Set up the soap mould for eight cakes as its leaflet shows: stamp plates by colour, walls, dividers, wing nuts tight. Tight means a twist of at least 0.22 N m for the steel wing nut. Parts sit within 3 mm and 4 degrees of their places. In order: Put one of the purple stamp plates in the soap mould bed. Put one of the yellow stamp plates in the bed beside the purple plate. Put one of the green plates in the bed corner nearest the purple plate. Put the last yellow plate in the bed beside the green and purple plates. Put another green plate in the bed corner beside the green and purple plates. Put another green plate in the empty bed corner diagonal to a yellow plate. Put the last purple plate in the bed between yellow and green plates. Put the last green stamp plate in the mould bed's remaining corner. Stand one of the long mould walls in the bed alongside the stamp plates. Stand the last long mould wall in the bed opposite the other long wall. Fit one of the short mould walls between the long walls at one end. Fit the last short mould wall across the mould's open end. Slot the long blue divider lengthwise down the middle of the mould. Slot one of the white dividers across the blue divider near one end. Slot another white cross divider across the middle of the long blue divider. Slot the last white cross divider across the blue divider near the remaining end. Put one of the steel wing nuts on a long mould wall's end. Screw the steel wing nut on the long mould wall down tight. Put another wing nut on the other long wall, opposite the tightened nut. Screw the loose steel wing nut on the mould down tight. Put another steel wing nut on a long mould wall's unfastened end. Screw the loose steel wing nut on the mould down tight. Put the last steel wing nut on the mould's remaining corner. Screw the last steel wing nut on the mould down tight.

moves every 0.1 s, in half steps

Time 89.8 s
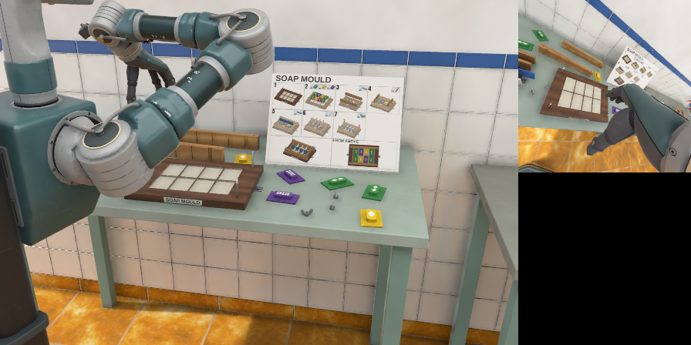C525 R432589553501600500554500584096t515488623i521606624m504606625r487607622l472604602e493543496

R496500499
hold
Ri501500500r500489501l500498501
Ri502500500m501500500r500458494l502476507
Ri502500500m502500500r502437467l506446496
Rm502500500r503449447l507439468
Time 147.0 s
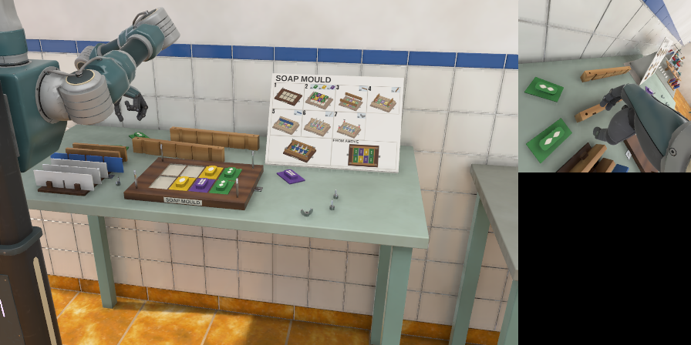C525 R393634660500600498594500535043t515517625i524575626m506576625r490540566l479539559e431554603

R484502627502474500500
R484508627504472501500
R488530618504474501500
R488556604504478501500
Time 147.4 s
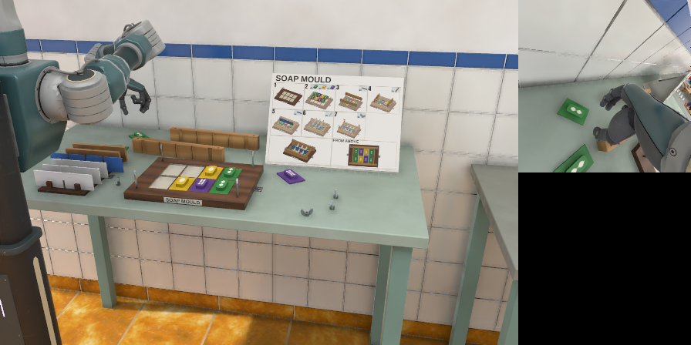C525 R390638686500600498586501551043t515517625i524575626m506576625r490540566l479539559e419563609

R492578572502486498500e451600516
R494584537502492498500e472606509
R500572512e486584502
R500546502e494556497
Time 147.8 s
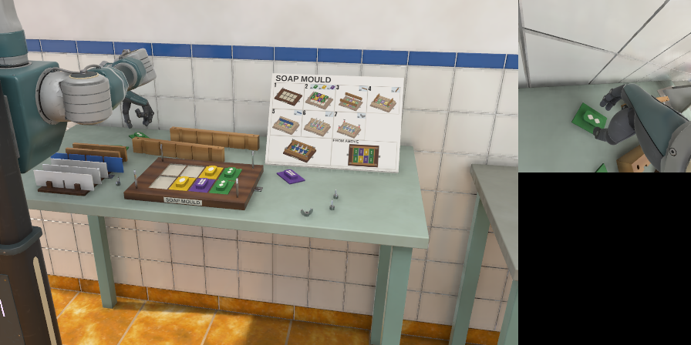C525 R389653694500600499583501556043t515517625i524575626m506576625r490540566l479539559e412582611

R498518498e496524497
R499510496e496514499
hold
hold
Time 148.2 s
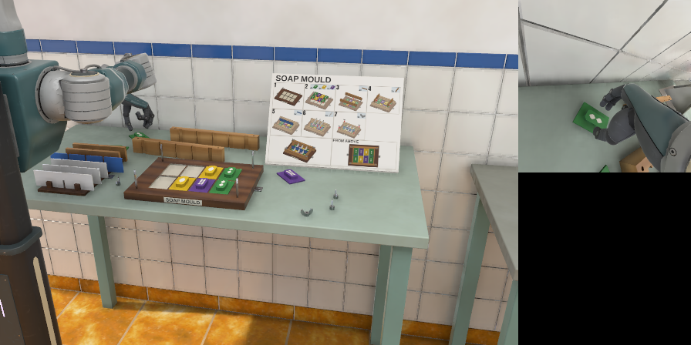C525 R389655694500600499583500556043t515517625i524575626m506576625r490540566l479539559e412585611

R498514498e494518497
R498528498e493532495
R499534496e493542495
R498530498t500504500i500497500m500497500e491538494
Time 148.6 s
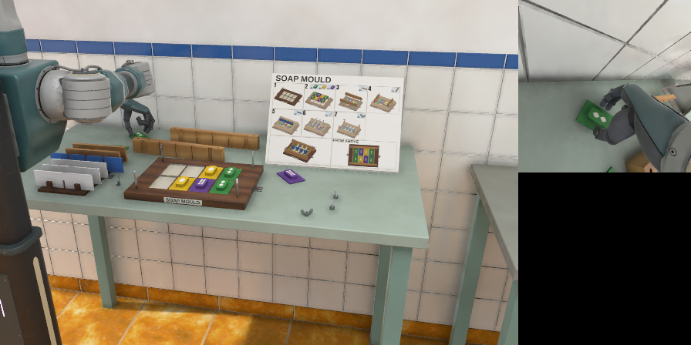C525 R389660694500600499583500556043t515517625i524575626m506576625r490540566l479539559e411590610

R498518498t500506500i500494500m500495500e490526496
R496506497m500495500
Rt500505500i500494500m500495500
Rt500505500i500494500m500495500
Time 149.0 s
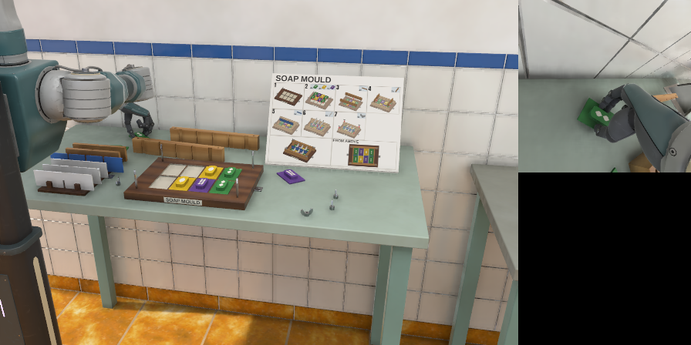C525 R389662694500600499583500556030t515524625i524568626m506569626r490540566l479539559e411593610

Rt500505500i500494500m500495500
Rt500505500i500494500m500494500
Rt500501500i500499500m500494500
Rt500502499i500498499m500499499
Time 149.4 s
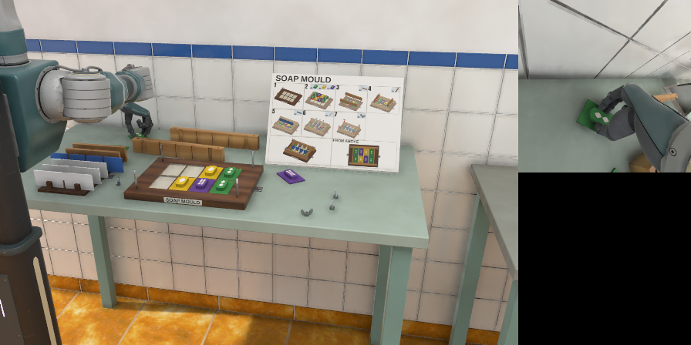C525 R389662694500600500583500556023t515526625i524564626m507564626r490540566l479539559e411593610

Rt501509498i499496499m500498499r500500499
Rt502516496i499493498m500496497r500500497l500500498
Rt502518495i499491498m499493497l501500497
R498496498i499491497m499492497r500500497
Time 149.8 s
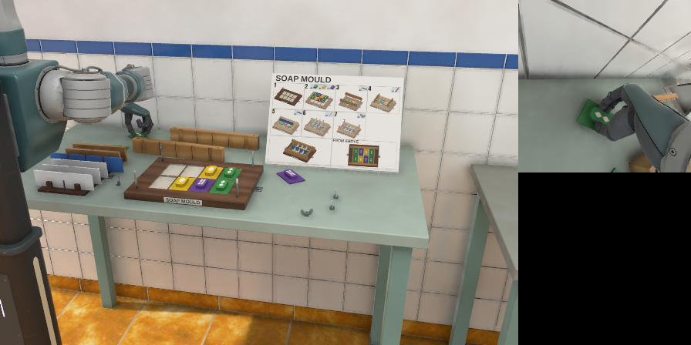C525 R389662694500600500583500556021t515528624i524564626m506565625r490540563l479539557e411593610

R499484496i499490497r500500497l501501497
R501466496r500500497e508496501
R504438490500502500500r500500497l500500498e520484501
R507418481500506500500r500500497l500500498
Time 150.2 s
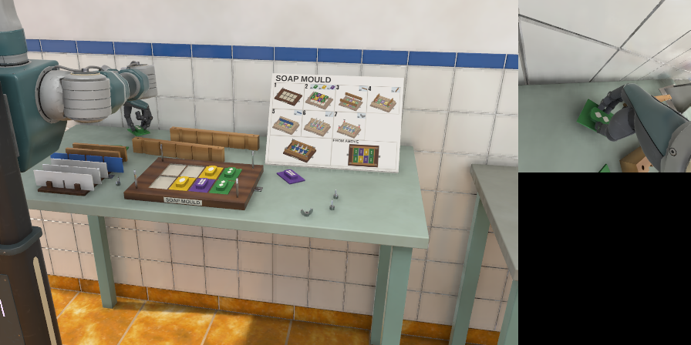C525 R390653693500600500583500555021t515528624i524564626m506564625r491540560l479539554e414591610

R519402459500510498500
R532406434498516498500e573442488
R546428410498524498500r499501498l500501498
R555454394498530498500
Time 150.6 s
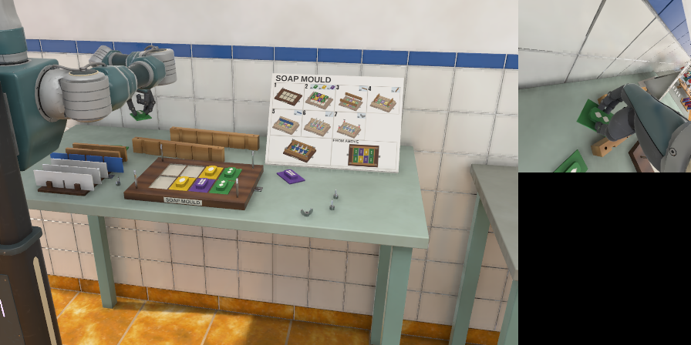C525 R397636678502600500590498543021t515528624i524564626m506564625r490540558l479540552e429580608

R558478386498532498500
R558492384496532497500
R559500382496532497500r500502499l500501499
R559502380496534497500
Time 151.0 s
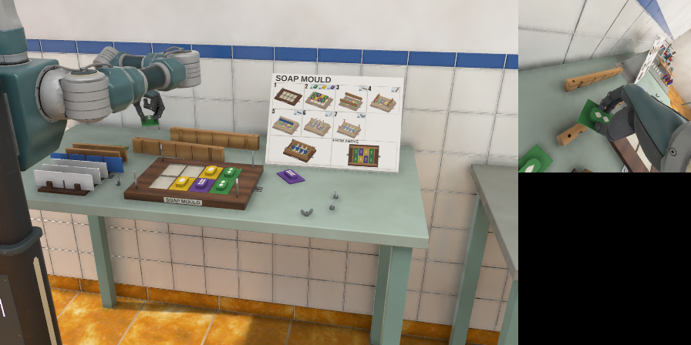C525 R410634654503600500598497522021t515528624i524564626m506564625r490542556l478541551e447580599

R561502381494534497500
R561502381494534497500
R561502381495534495500e530338452
R559506382494532497500e514332452
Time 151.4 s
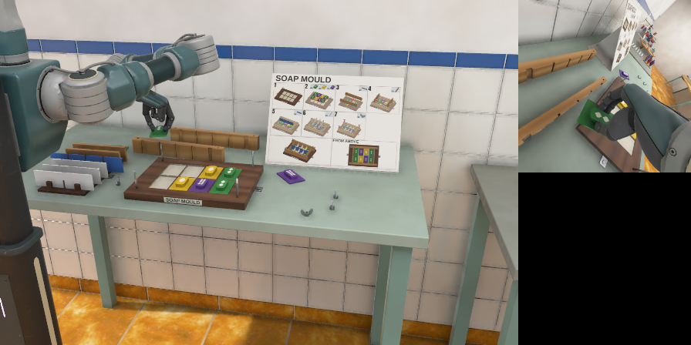C525 R422635631505600498600495501021t515528624i524564626m506564625r490542556l478542551e459568590

R565520379494536497500e526392446
R560544388496534497500e540484454
R541572426496522499500
R521582459496512499500
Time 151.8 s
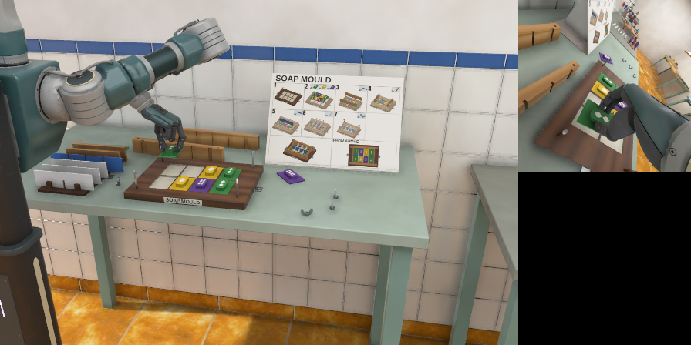C525 R433645611505600495598494481021t515528624i524564626m506564625r490542556l478542551e465558581

R505568483496506499500e507550509
R499544492
R499520496
hold
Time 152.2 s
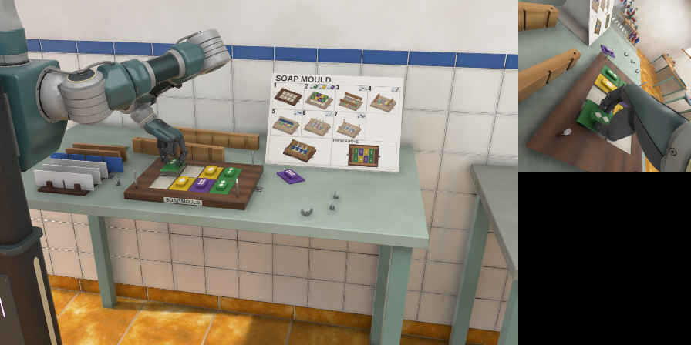C525 R434654610505600493598494480021t515528624i524564626m506564625r490542556l478542551e466565583

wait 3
R498498500
hold
R498498500
R498498500
hold
hold
R498502500502506498500
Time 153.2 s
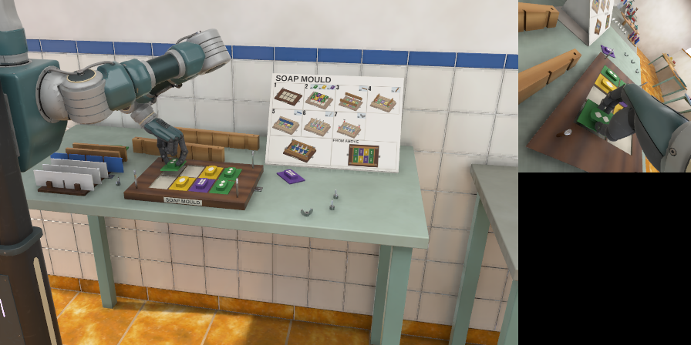C525 R434654610505600494598494480021t515528624i524564626m506564625r490542556l478542551e466565583

R496508499503510496500
R496510499500508498500
R498508500
R498504500
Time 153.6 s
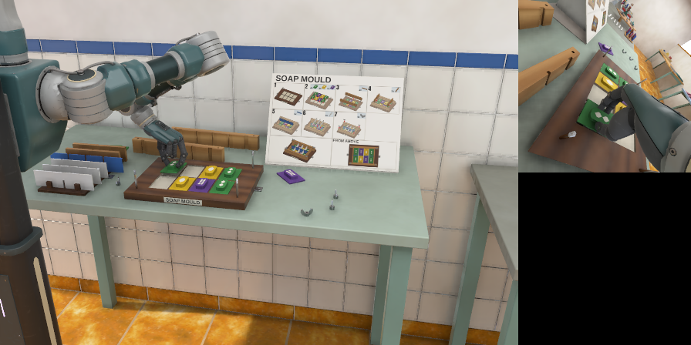C525 R434656610506600494597493475021t515528624i524564626m506564625r490542556l478542551e465567584

R496502499
R496500501
R495500503
R498502502502500500500
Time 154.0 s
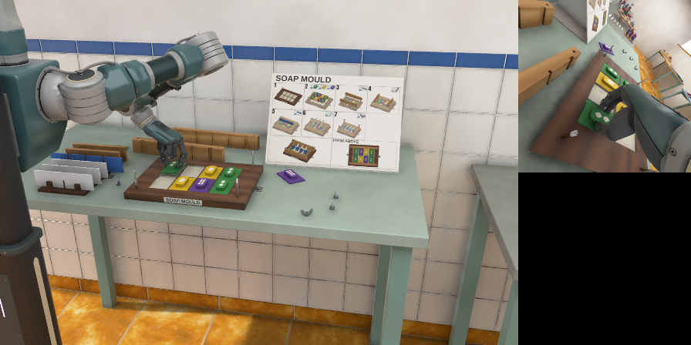C525 R433656611506600494597493475021t514528624i524563626m506565625r490542556l478542551e464567585

R498504498504500503500
R501508496507500505500
R501508496511500508500
R501504496507500507500
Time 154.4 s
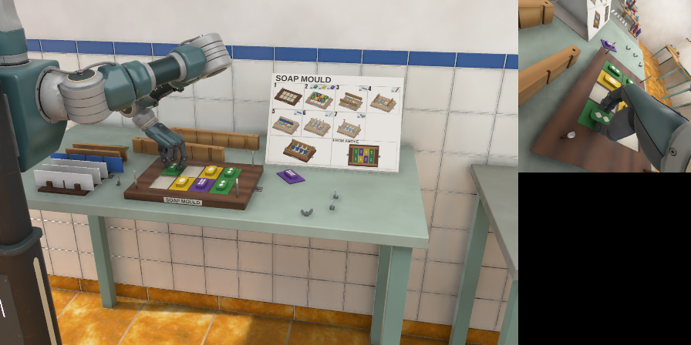C525 R434657610502600500597498475021t514528624i524563626m506565625r490542556l478542551e467568582

hold
hold
hold
Rt501508498i499495498m500496498
Rt500499500i500499500m500499500
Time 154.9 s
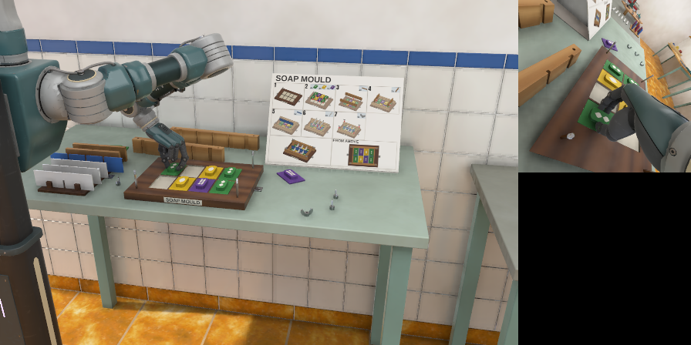C525 R434657610501600499597499475021t514528624i524563625m506564625r490542556l478542551e467568581

R498500500i500501500m500501500
Rt500499500i500502500m500502500
Rt500499500i500503500m500503500
Rt500498500i500503500m500503500
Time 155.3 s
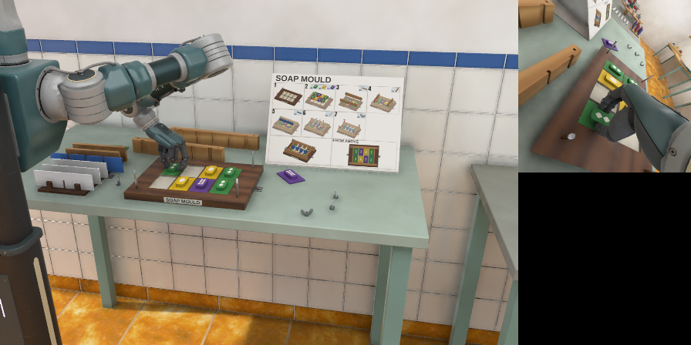C525 R434658611501600500597499475026t514525624i524566626m506567625r490542556l478542551e467568581

Rt500497500i500503500m500503500
Rt501499500i500503500r500498502l500499501
Rr500498506l500498505
Rl500499504
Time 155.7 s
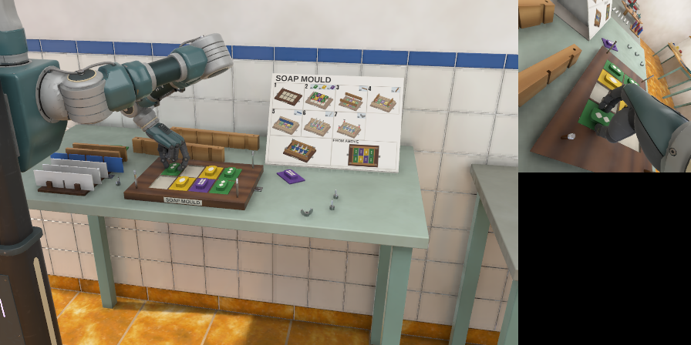C525 R434658610501600499597499475030t514524624i524570626m506570625r490540560l478540554e467568581

R496494497t501495500i499505500m500505500l501498504
R496486497t501494500i499506500m500506500r500500502l501499504
R498472498r500500502l501499504
R498458498r500500502l500501503
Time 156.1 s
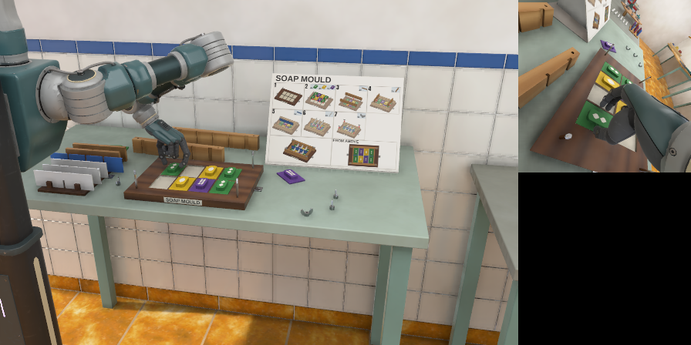C525 R434654610501600500597499475041t515519624i523575626m506575625r490540563l479539558e468566580

R498456500r500500502l500500501
R498466500r500500502l500500501
R496480499r500500502
hold
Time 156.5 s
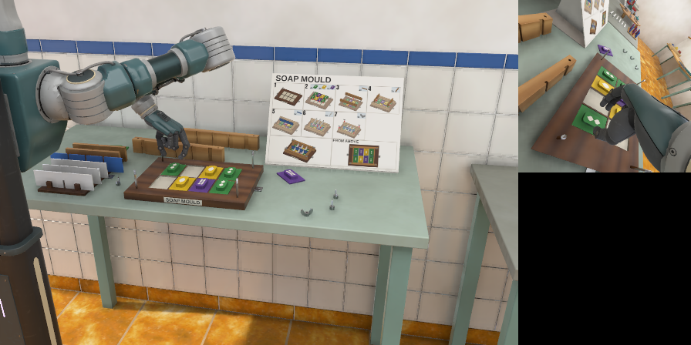C525 R434648610501600500597499475042t515518624i523576626m506576625r490540566l479539560e469563578

hold
hold
B498496500
R498498498 B492487501
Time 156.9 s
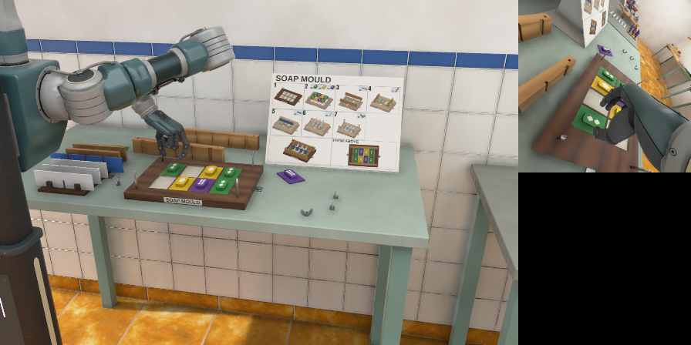C525 R434648610501600499597499475042t515518624i523576626m506576625r490540566l479539560e469563578

B484475502
R503498492502500500500 B477465502
B475462501
R500500498 B477465501
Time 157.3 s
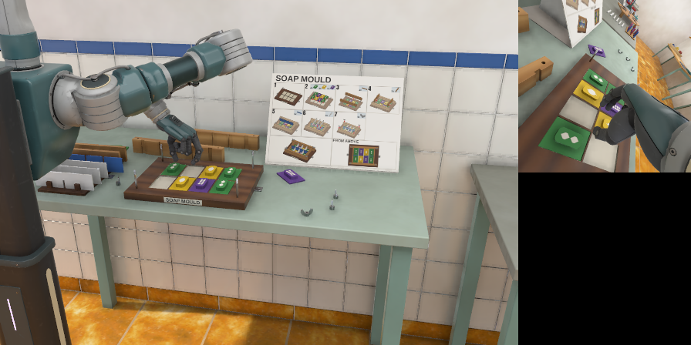C525 R446647597501600500597500475042t515518624i523576626m506576625r490540566l479539560e480562567

B484475501
B492489501
hold
hold
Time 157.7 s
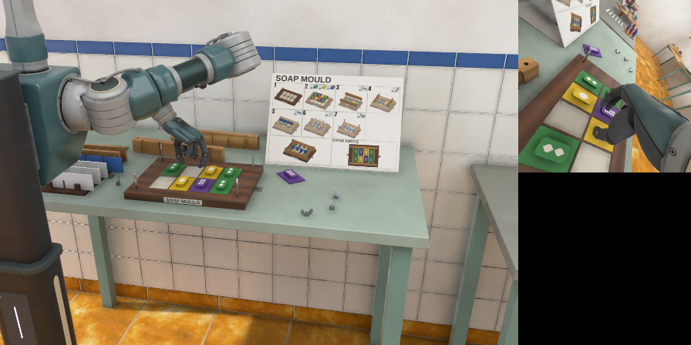C525 R449647594501600500597499475042t515518624i523576626m506576625r490540566l479539560e485563563

hold
hold
hold
hold
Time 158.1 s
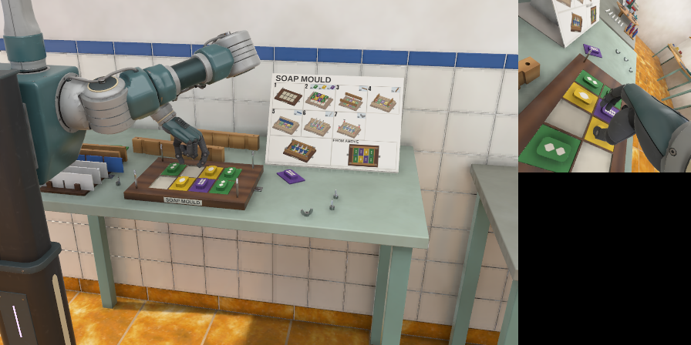C525 R449647594501600500597499475042t515518624i523576626m506576625r490540566l479539560e485563562

hold
hold
R500486498
R510472500500496500500
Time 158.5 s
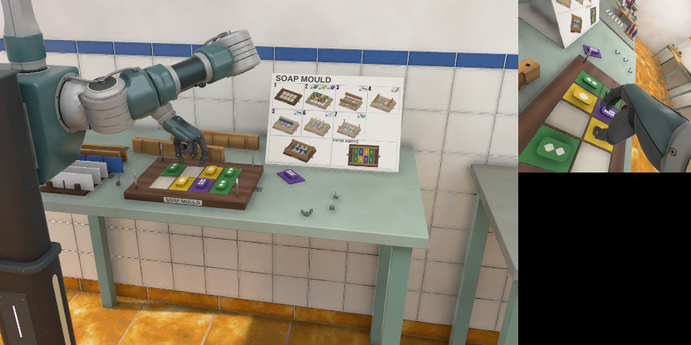C525 R450646594501600500597499476042t515518624i523576626m506576625r490540566l479539560e485562562

R542466505500488500500
R575472511500480500500
R607484514500470500500
R625494517502464500500
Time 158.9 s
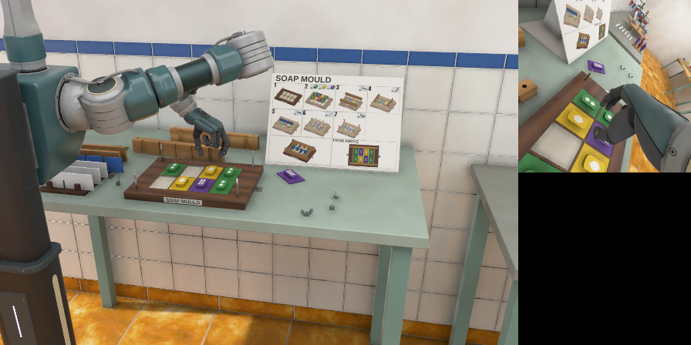C525 R467641597500600500600500493042t515518624i523576626m506576625r490540566l479539560e493560548

R632498521502462500500e554538385
R634498521500464498500e545552390
R635498519500464498500e534556396
R635498519500462498500
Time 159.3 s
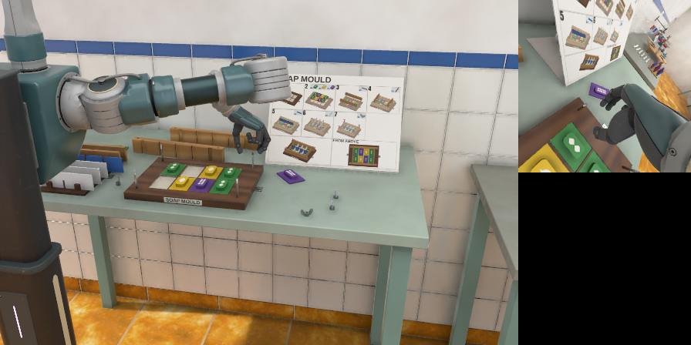C525 R496641601499600499598502519042t515518624i523576626m506576625r490540566l479539560e503569526

R635502519502462498500
R627510520502464498500
R599538515502472498500
R567562511503482496500
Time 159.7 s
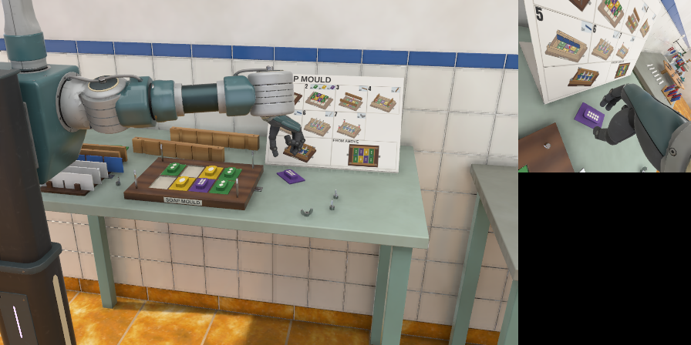C525 R520647605499600498591502541042t515518624i523576626m506576625r490540566l479539560e504574515

R534560506502490498500
R508542503
R498520500
hold
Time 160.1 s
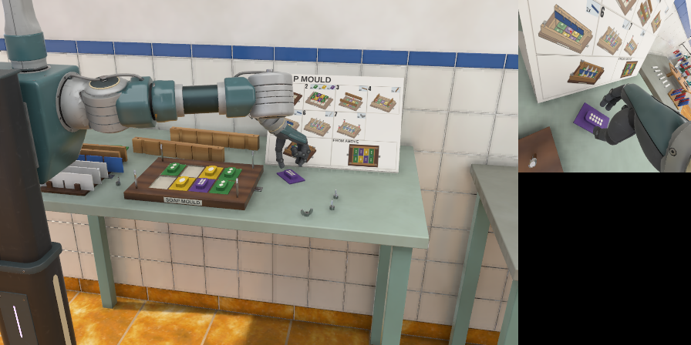C525 R522655606499600499590501544042t515518624i523576626m506576625r490540566l479539560e504575517

hold
R496500499
R496502499
R496514497500500498500
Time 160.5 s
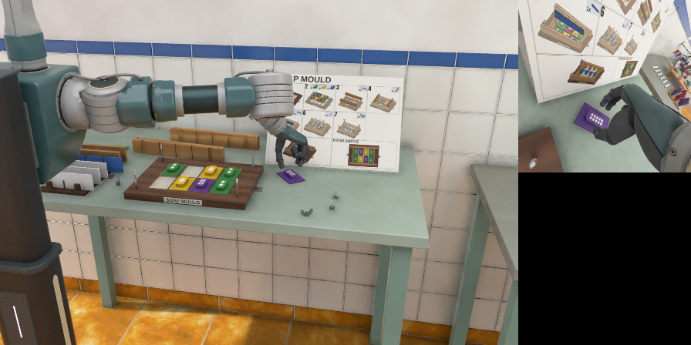C525 R522655606499600499590501543042t515518624i523576626m506576625r490540566l479539560e504576517

R499528496500502498500
R499534496
R498530498t500503500i500496500m500497500
R496518497t500505500i500494500m500495500
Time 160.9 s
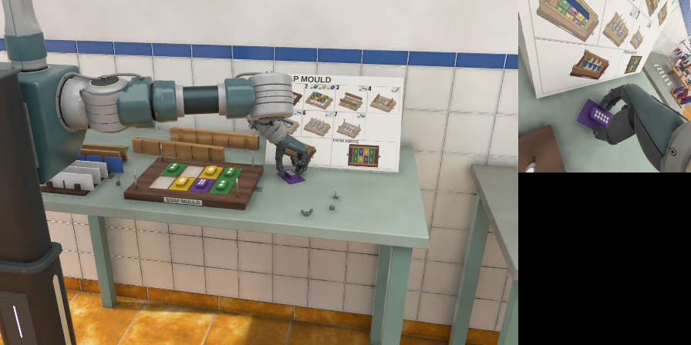C525 R522662605500600499590501543039t515519624i523574626m506574625r490540566l479539560e504577519

Ri500494500m500495500
Rt500504500i500494500m500495500
Rt500504500i500494500m500495500
Rt500504500i500494500m500495500
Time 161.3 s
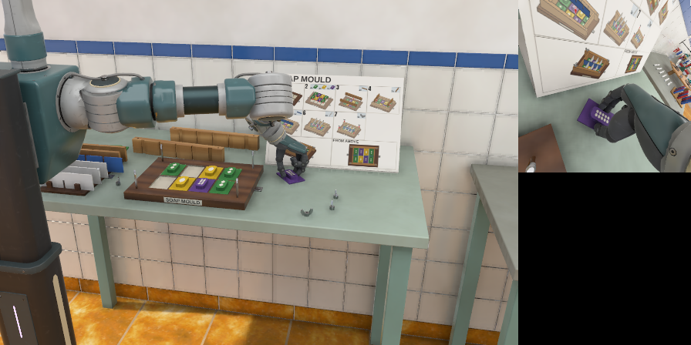C525 R522662605500600499590500543027t515525624i523566626m506568625r490540566l479539560e504577519

Rt500504500i500494500m500495500
Rt500504500i500493500m500495500
Rt499500500i500499500m500494500
Rt500504499i500497499m500498499
Rt501511497i499495498m500497498r500500498l500501498
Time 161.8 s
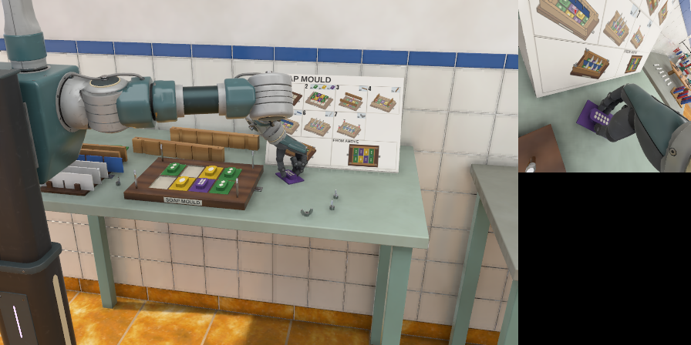C525 R522662605500600499590500543023t515525625i524563626m506563626r490540566l479539560e504577519

Rt501518495i499492497m500495497r500500497l501500497
Rt501518495i499491497m500494497l501500497
R498484500m499493497r500500497l501501497
R496464499r500500497l501500497
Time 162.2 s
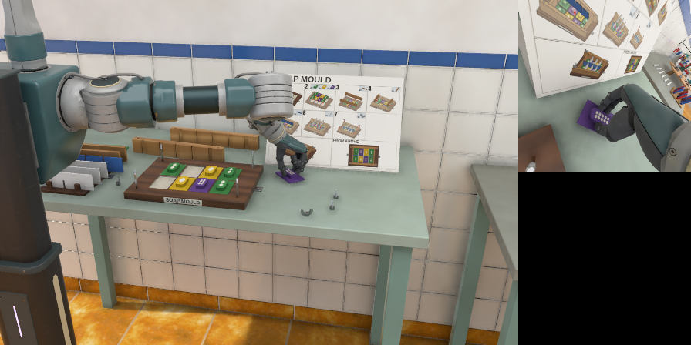C525 R522660605500600499590500543021t515527624i524562626m506563625r490540562l479540556e504577519

R486434498500502500500l500500498
R472412499500506500500r500500497l500500498
R441406500498514498500
R409416501498522498500t503517496r500501497l500501498
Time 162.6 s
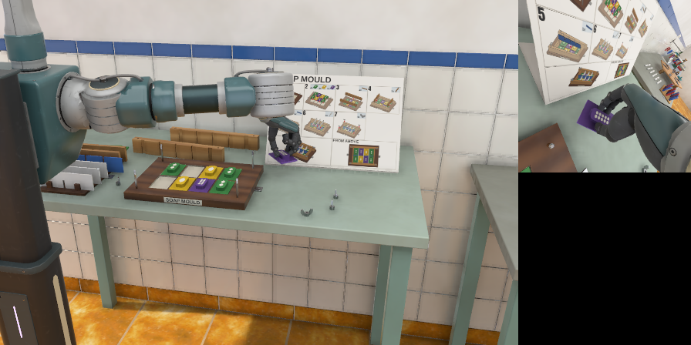C525 R514643605501600499593500536021t515527624i524562626m506563625r490540559l479540553e504574516

R382442504498528498500e493476552
R367470504497532495500e487474579
R360490502497534495500i498490497m500493497r499501499l500501499e477472600
R358498502496534497500
